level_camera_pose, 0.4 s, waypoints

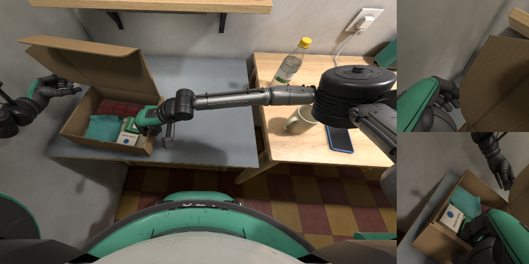R -174 483 246, -18 98 3, -97 -18 16, 4, tips 17 33 124, 25 52 125, 5 52 124, -12 53 121, -27 54 109. L -451 402 400, 64 42 64, 70 1 -71, 51, tips 15 -14 124, 21 -80 125, 4 -80 126, -12 -80 121, -27 -82 110. Base. Head 0 55. Camera 546, 0 89 46, 100 0 0
R457621312482598503403482516004t500500500i500500500m500500500r500500500l500500500 L387600350564542564570501429051t500500500i500500500m500500500r500500500l500500500 B500500500 E500500

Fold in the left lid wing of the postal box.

R457623311482598503403482517000t502530487i495486493m500493497r500497499l501497499 L388600349564542564570501429047t500499500i499506499m499501500r500499500
